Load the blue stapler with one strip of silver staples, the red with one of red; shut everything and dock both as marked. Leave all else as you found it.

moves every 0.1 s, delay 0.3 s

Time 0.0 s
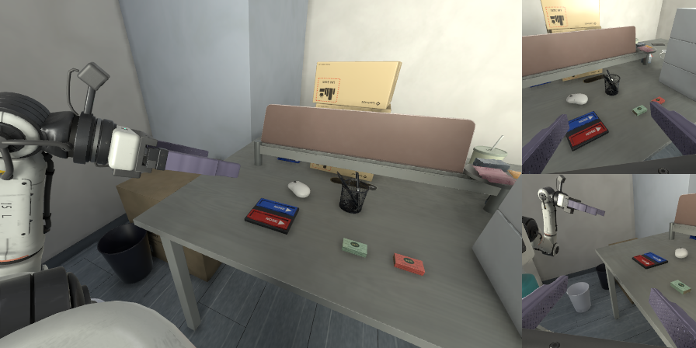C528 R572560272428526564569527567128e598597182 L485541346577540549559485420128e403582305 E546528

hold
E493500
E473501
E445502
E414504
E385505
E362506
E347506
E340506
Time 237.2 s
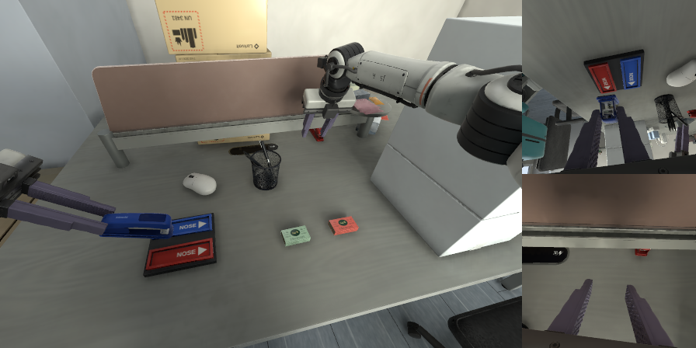C541 R548588406497591541600500507052e578526308 L436577310578562508488501599024e368542231 E495541

R524512516508501501500 L508527510502498491500
R522512515508501501500 L505527504502499492500
R516509512506500500500 L503522501501500494500
R511506507504500500500 L502516500501500496500
R505502504 L501508500
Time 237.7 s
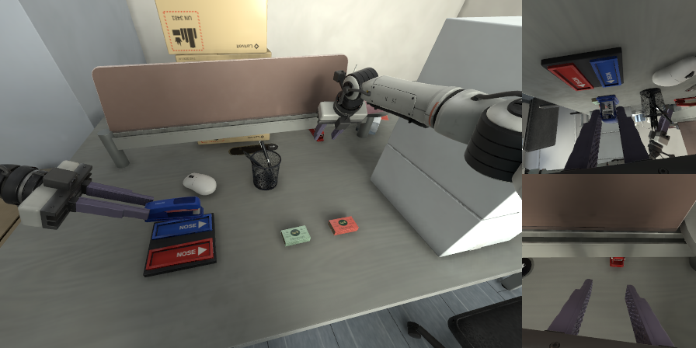C541 R563597416498584554600500504052e584533307 L446588325589544513485503599024e372554243 E495541

hold
hold
hold
L497503500500500499500
L495507500
L496510500
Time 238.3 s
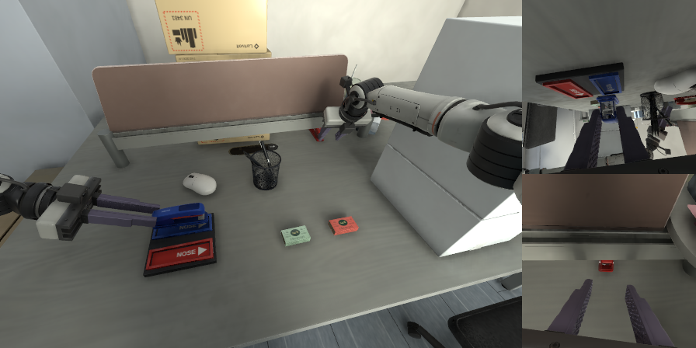C541 R567600419498581558600500504052e586536307 L446593325591540513485502599024e373558243 E495541

L499510500500500499500
L500509500
L500507500
L502504500e500499502
L503502500500500499500
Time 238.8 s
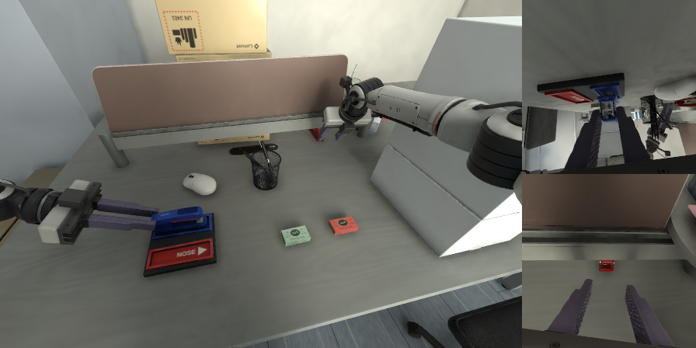C541 R567600419498581558600500504052e586536307 L445597325591539513485502599024e373559243 E495541

L502501500
L501501500500500499500
L500502501
L500504500500500499500
hold
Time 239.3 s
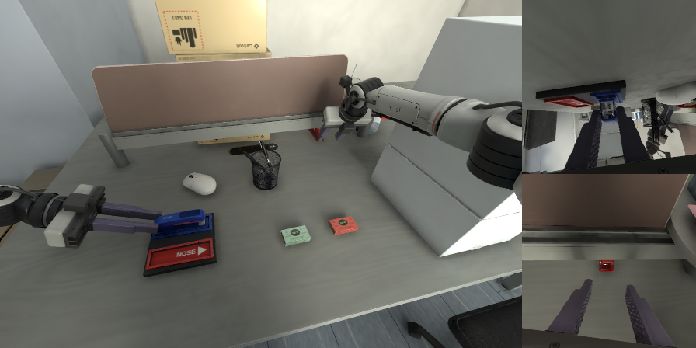C541 R567600419498581558600500504052e586536307 L446600325592538513485503599024e374560244 E495541

hold
hold
R498504510507500500500 L500501500500500501525
R496507521513499501500
R496509523514498501500
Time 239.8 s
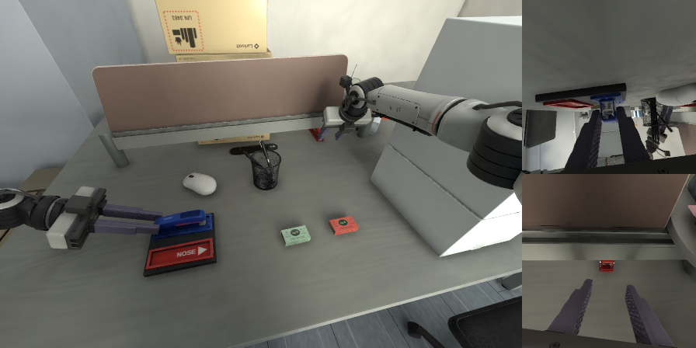C541 R567599419498581558600500504052e586536307 L446601326592536513485503599024e374561244 E495541

R497507521514498501500
R497506518514499501500
R498505515514499500500
R497502513512499500500e497507499
R498502510511499501500e497507501
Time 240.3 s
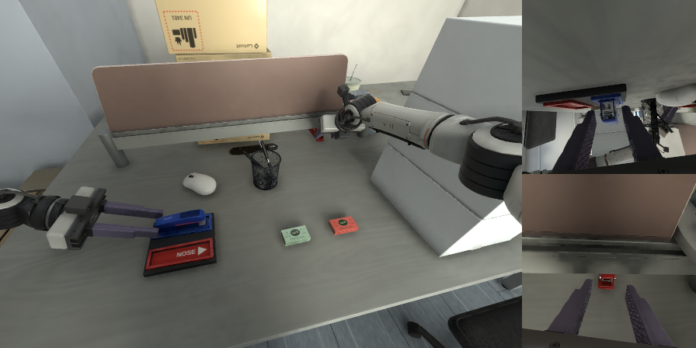C541 R565602427496570571600500506052e586541307 L446601325592537513485502599041e374560244 E495541

R500500509510499501500e498507500
R500501507508499501500e498508499
R499500505507499501500
R499501503505499501500
R500500502504500501500
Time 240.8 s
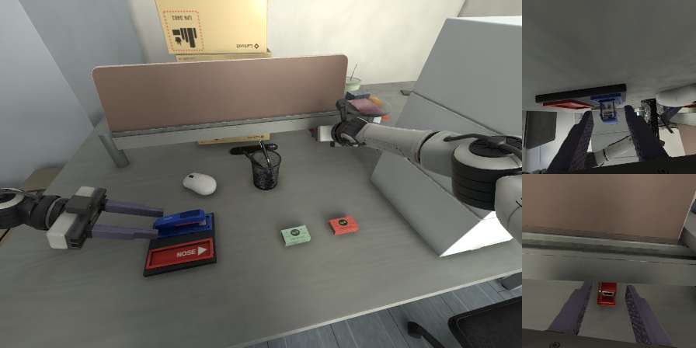C541 R564604434493550586600500508052e584546307 L446601326592537513485503599049e374560244 E495541

hold
hold
hold
R500500501
hold
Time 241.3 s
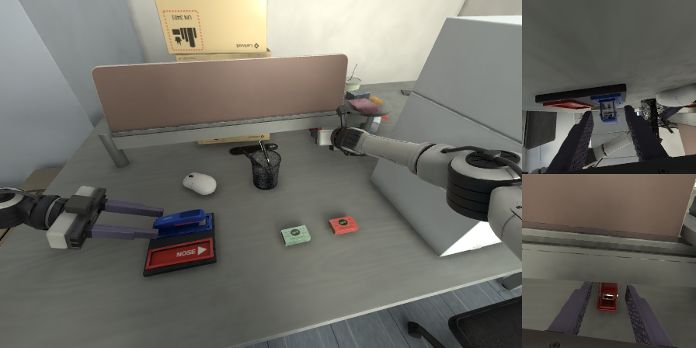C541 R564604436491543590600500509052e585550306 L446601326592537513485503599049e374560244 E495541

hold
R500499500501500500464 L493497499500500500506
L485492498
L477481497
R500500500 L476470496501500499500
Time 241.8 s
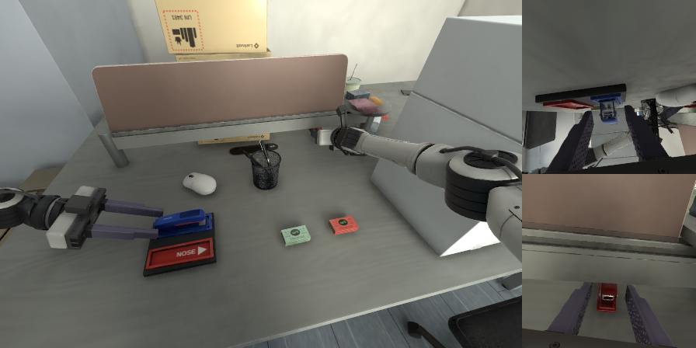C541 R564604436492543590600500509052e585550306 L446601326592537513485503599049e374560244 E495541

L485462495508503498500
L498462494516507496500
L508473493523509494500
L513486492527510494500
L515492492529511494500
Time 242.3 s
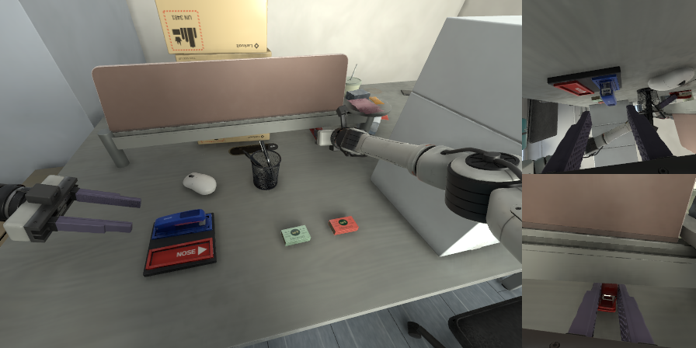C541 R564604436491542590600500509025e585551306 L436588324593535514486498599055e371555240 E495541

L516492492530511495500
L516492492530510497500
L516492492530509498500
L515492492531508499500
L515492492531507499500
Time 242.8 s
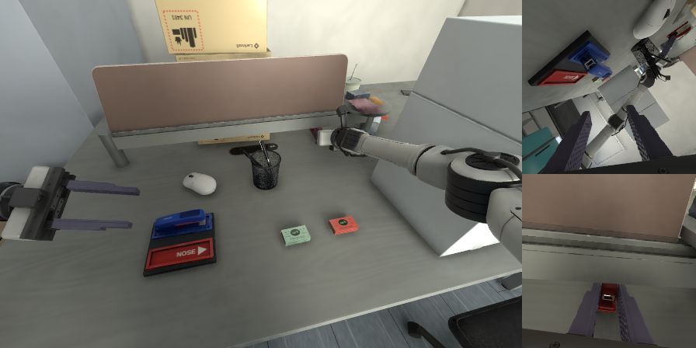C541 R564604436491542590600500509025e585551306 L442579320598520509502451587055e372558239 E495541

L515492492531506500500
L515493492531504501500
R500498500 L514493493530503501500
R500497500 L512493493527502501500
R500497500 L509495495520501501500e498496494
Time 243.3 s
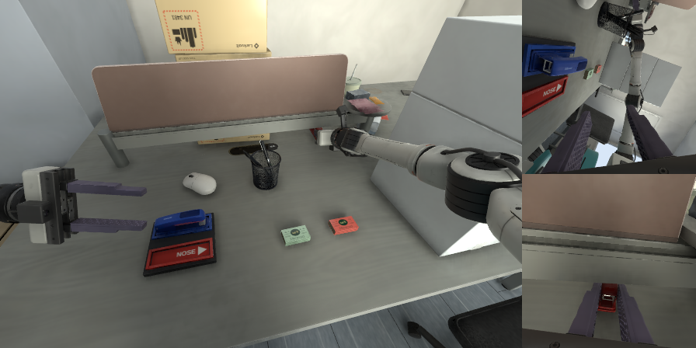C541 R564604436491542590600500509025e585551306 L450575316599514505510414550055e372561238 E495541

L506497496513501501500e498495496
hold
L500499500501500500500
hold
L500500500
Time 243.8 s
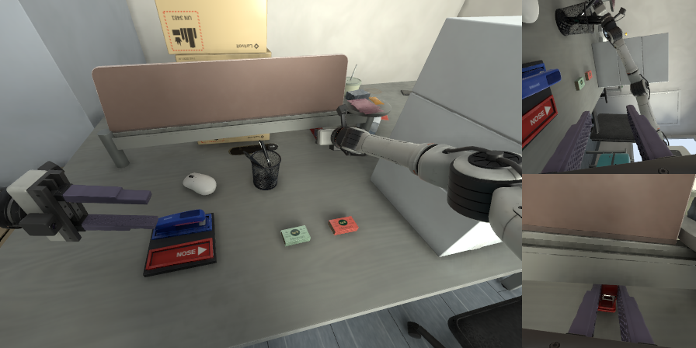C541 R564604436492542590600500509025e586550306 L457572312599514507514401502055e371560234 E495541

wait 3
R500498501
hold
hold
R500500500500500500500
hold
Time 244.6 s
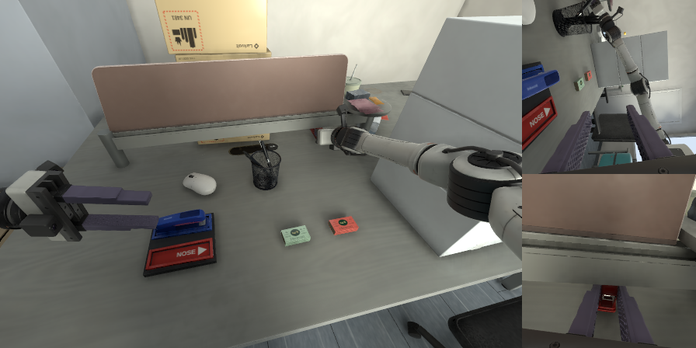C541 R564603436492542590600500509025e586550306 L457572312599514507514401501055e371560234 E495541

B496500501
B484500506
B468500512
L500499498501500500500 B455499516
B448499518
B449499519
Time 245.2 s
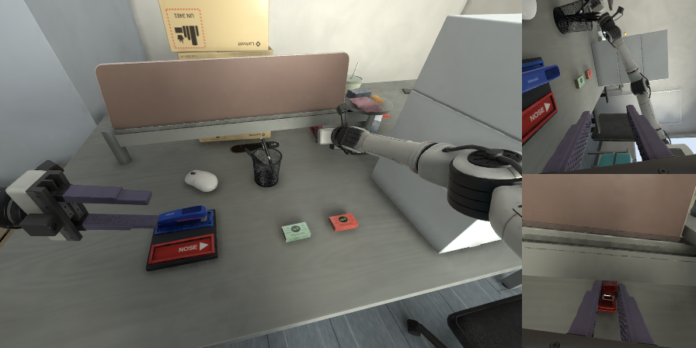C542 R564604436492543590600500509025e585550305 L457572312599514507514401502055e371559233 E495541

R500499500 B457500516
B471500511
L500500501 B487500505
hold
hold
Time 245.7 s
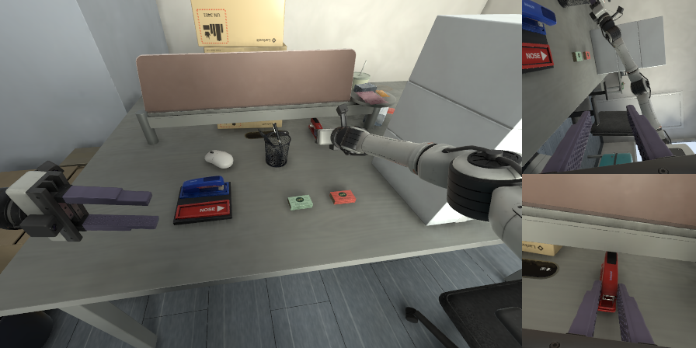C541 R563603436492542590600500509025e586550308 L457572312599514507514401501055e371560237 E495541

hold
hold
hold
hold
R500499491
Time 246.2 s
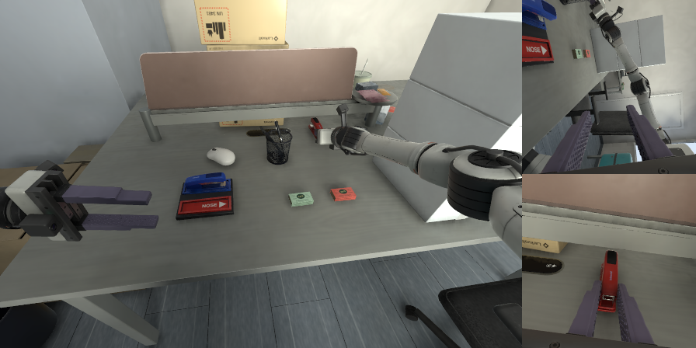C541 R564603436492542590600500509025e586550306 L457572312599514507514401501055e371560234 E495541

R500497480499499499500
R500491468498498498500
R498485458495497498500e545478482
R495479452491498498500e538463483
R493475449485499498500e527456485 Le500500500
R491473448482500497500
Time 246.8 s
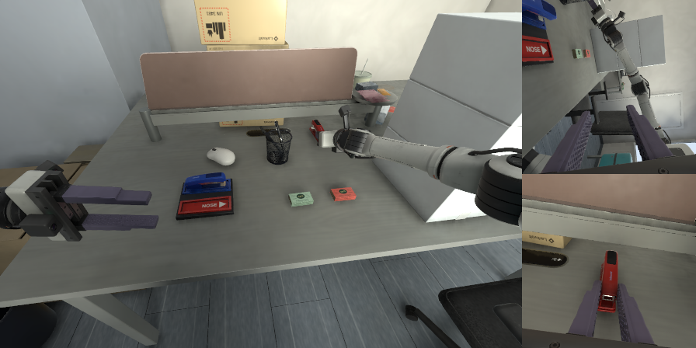C541 R564602428492544589599499510025e597549302 L457572312599514507514401501055e371560234 E495541

R490473446481500497500
R486475445483501498500
R481479445486502499500e504474492
R476485446489505499500e499478496
R472491446492507499500e493482501
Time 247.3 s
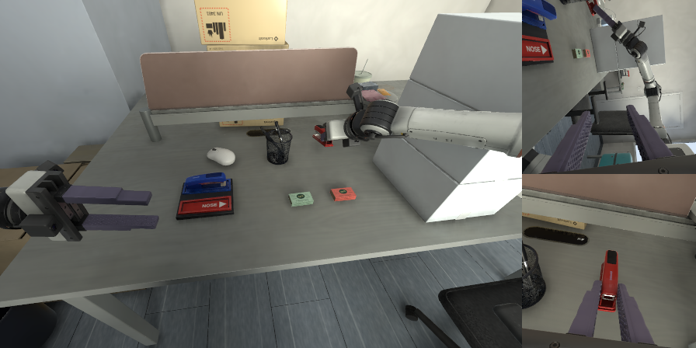C541 R560588401493565575599497512025e612529293 L457572312599514507514401501055e371560234 E495541

R467496447496508500500
R463500450499509500500
R457504457503509500500
R451509466507509499500e451494526
R447515480510508498500e435501530
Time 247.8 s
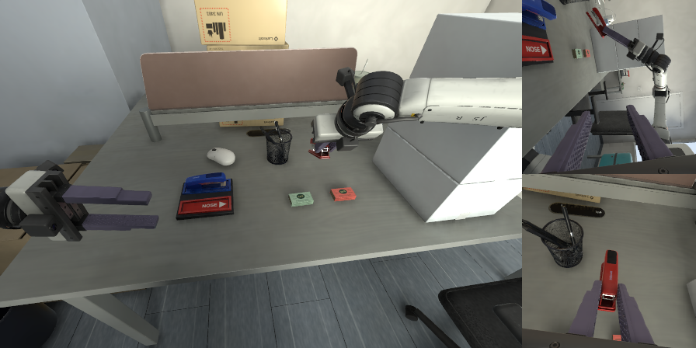C541 R548581374500577564600497504025e611519292 L457572312599514507514401501055e371560234 E495541

R445518491513507498500e426511528
R444520498515507499500e423520522
R447521501516506499500e424526513
R459523501515504498500e438527505
R474525501513502498500e454526500
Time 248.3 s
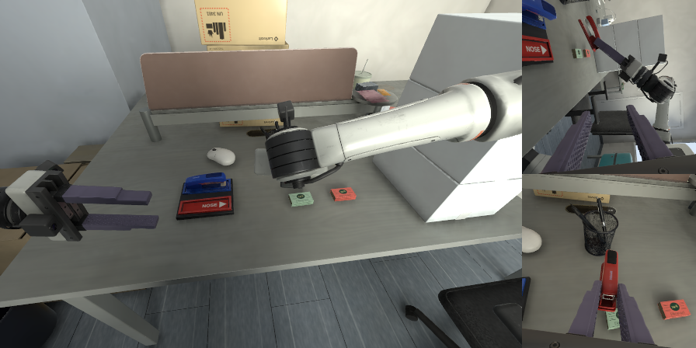C541 R520587357514567573599496485025e582519306 L457572312599514507514401501055e371560234 E495541

R486523501510500499500e470522498
R493520500508500499500
R497516500506500499500
R499512501504500499500
R500507500502500499500
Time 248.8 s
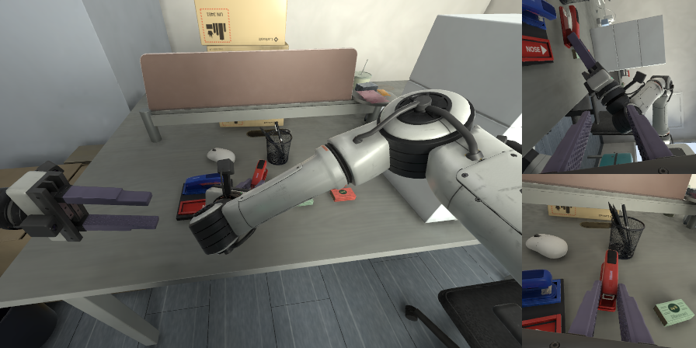C541 R501599357521546586597498477025e552532308 L457572312599514507514401501055e371560234 E495541

hold
hold
R500502500500500500527
hold
hold
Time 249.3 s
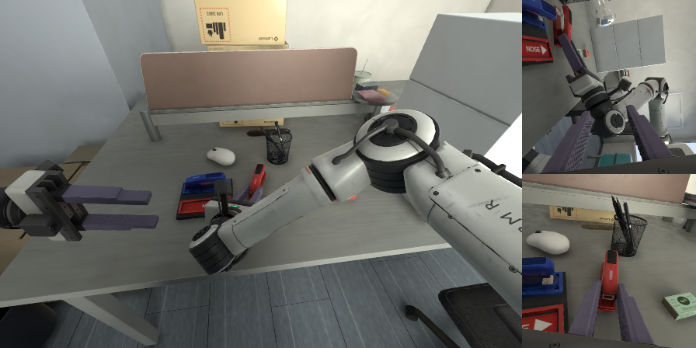C541 R500604357522539589597498477025e548537308 L457572312599514507514401501055e371560234 E495541

hold
hold
hold
hold
hold
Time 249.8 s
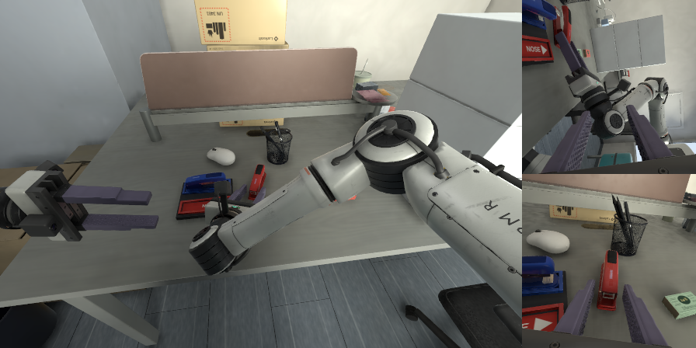C541 R500605357522539589597498477052e547538308 L457572312599514507514401501055e371559234 E495541

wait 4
R499496494500500500508 L501500498
R497490486 L502500497
R494479478e491476497
R496469476499501501500e492466496
R509465486495505505500e507460497
R524470497491510511500e530465501
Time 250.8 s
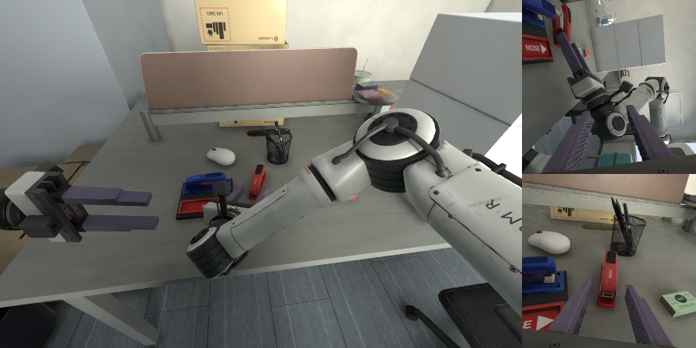C541 R499603354522539589597498477053e547537308 L457572311599514507514401501055e371559234 E495541

R537484504487515516500e550482505 L501500500
R545500507485519519500e557497505
R548507508484522518500e555504502
R548508507484524516500e550505498
R548507507485525514500e542507496
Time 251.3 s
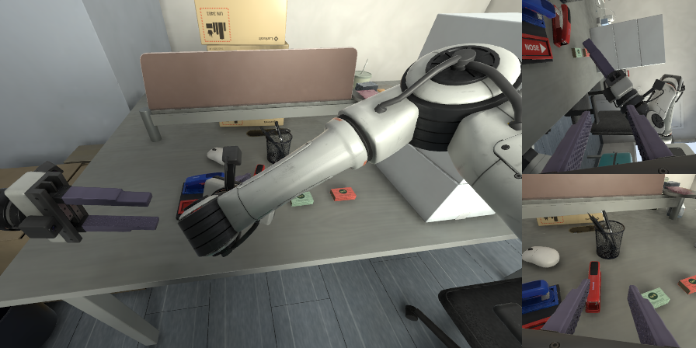C541 R508588349526553580593509464060e557520308 L457572311599514507514401501055e371559234 E495541

R548507508486527512500e536508495
R549507508487528510500e528507495
R548507507487528507500
R546507506488528504500
R541507506489526502500
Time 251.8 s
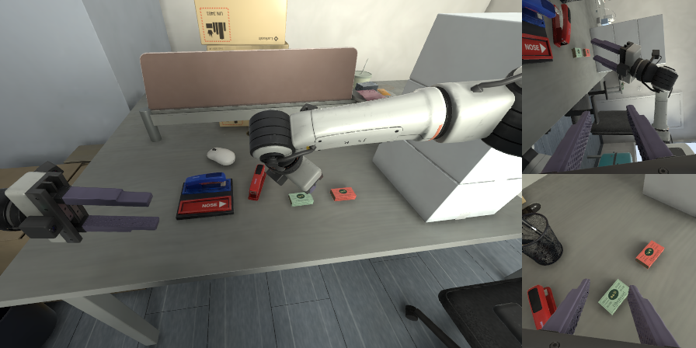C541 R534592353535581546562517424060e583523306 L457572311599514507514401501055e371559234 E495541

R531504505492520501500
R520503503496512500500
R509501501499506499500
R503500500
hold
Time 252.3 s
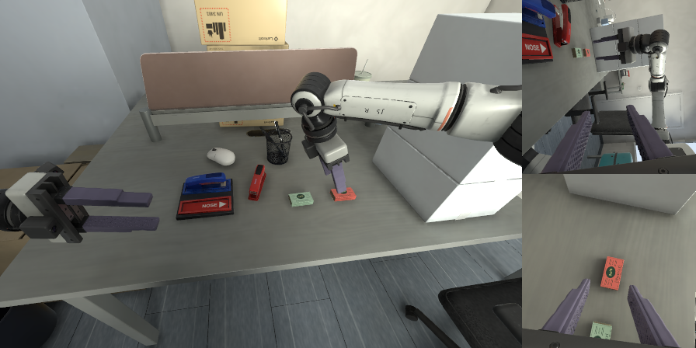C541 R556596356541591509518501402060e589527305 L457572311599514507514401501055e371559233 E495541

hold
hold
hold
L500500501
hold
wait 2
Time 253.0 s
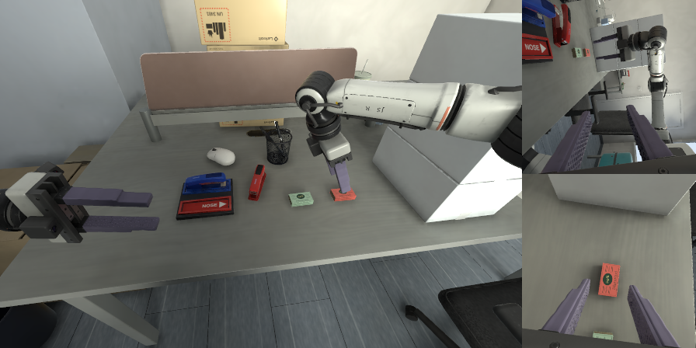C541 R559596356542591506513500401060e589528305 L457572311599514507514401501055e371559234 E495541

R503507500
R505515500500501500500
R509525500499502500500
R511531500500502500500
R510527501
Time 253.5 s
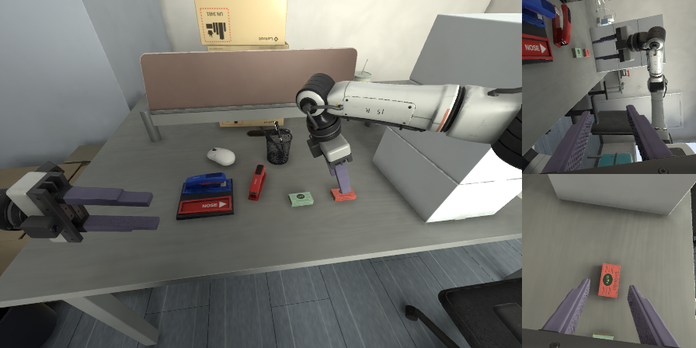C541 R560598356542591506513500401060e589528305 L457572311599514507514401501055e371559234 E495541

R507517501
R503508500
R501502500
hold
hold
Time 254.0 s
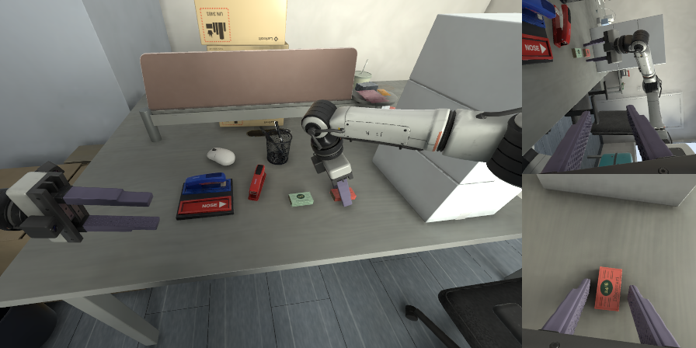C541 R564610356542590505510500401060e591534305 L457572311599514507514401501055e371559234 E495541

R501501500500501500473
R501500500
R500500500500500500500
hold
hold
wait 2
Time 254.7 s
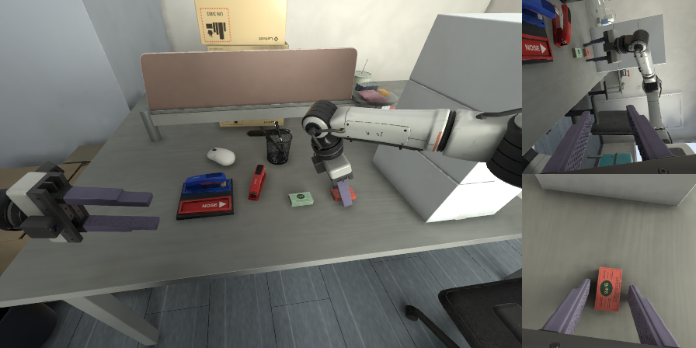C541 R564610356542591504510500400060e591535305 L457572311599514507514401501055e371559234 E495541

hold
hold
R500491500
R499481499500498500500 L501501500
R492473494500488501500 L503501500
R484471489500477501500 L504501500
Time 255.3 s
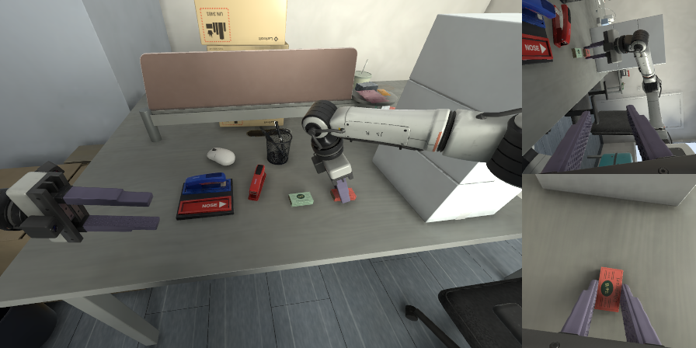C541 R564610356542590504510500400034e591535305 L457572311599514507514401501055e371559234 E495541

R478476486500471501500 L505501500
R475485485500468501500 L506502501
R475490484500466502500e515489491 L507502501
R475490484500466502500 L509502501
R476490484501466502500 L510503501
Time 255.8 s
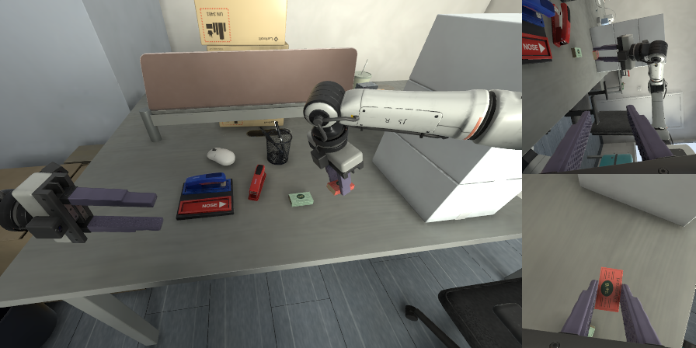C541 R557597352537591519544501410034e596528303 L459573311599514507514401501055e372560234 E495541

R475490484501466502500 L511503501
R475490484501467502500 L513504501
R475490484501467502500 L514504501
R475490484501466501500 L514504501
R475489484501466501500e514497490 L515504501
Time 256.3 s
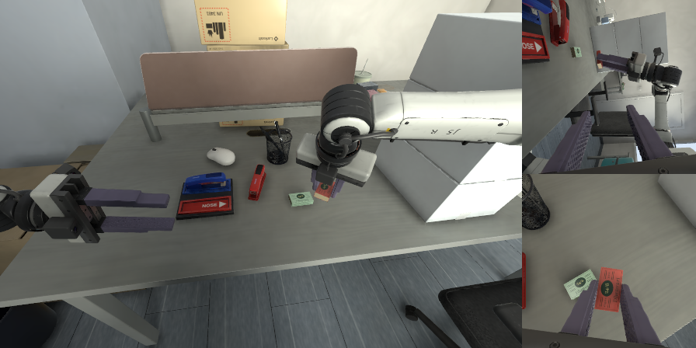C541 R543591343514591538589505456034e605524297 L465574312599514507514401501055e373562236 E495541

R475490484502466502500e514498489 L515504501
R475490484502466502500 L514503501
R475490484502466502500 L513503501
R475490484502466502500 L512503501
R475490484503466502500 L511502501
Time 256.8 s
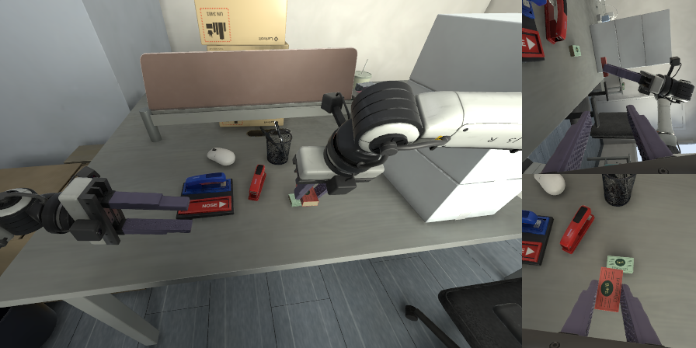C541 R531586335489590542599507512034e612523292 L472576312599514507514401501055e375566239 E495541

R475490484503466502500 L510502501
R475490484503466502500 L510502501
R475490484503466502500e497501503 L510502501
R475490484504466502500 L509502501
R475489484504466502500 L508501500
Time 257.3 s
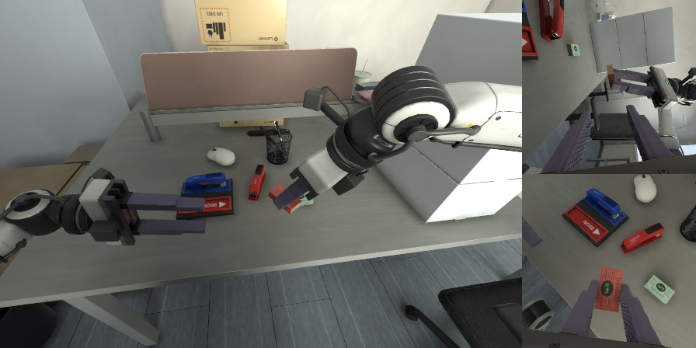C541 R516580325460587528567507573034e616525289 L479578313599514507514401501055e377569242 E495541

R476490485504468502500 L507501500
R479492486504471502500 L506501501
R484494489503478501500 L506501500
R489495493502485501500 L505501500
R494497496501492501500
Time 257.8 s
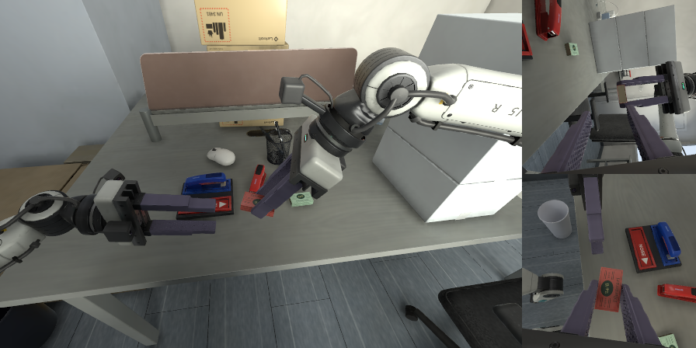C541 R502574317446584504512503599034e611527294 L484578313599514507514401501055e378571244 E495541

L501500500
hold
R501500500500500500500
hold
hold
L506500500
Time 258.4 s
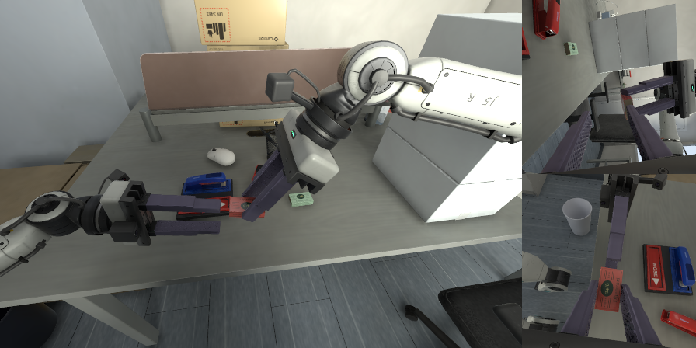C541 R498572314445583496493500600034e607529297 L485579313599514507514401501055e379571245 E495541

L512500500
L516501501
L517502501
L521503502
R499500500 L525504502
L522503502
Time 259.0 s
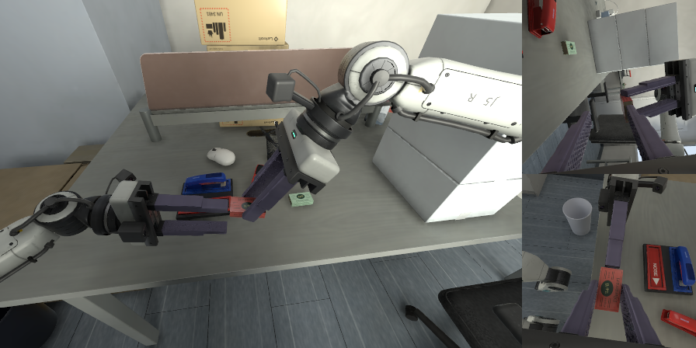C541 R498572314445583496493500600034e607529297 L489579313599514507514401501055e380573247 E495541

L516502501
L508501500
hold
hold
L493499499500500501500
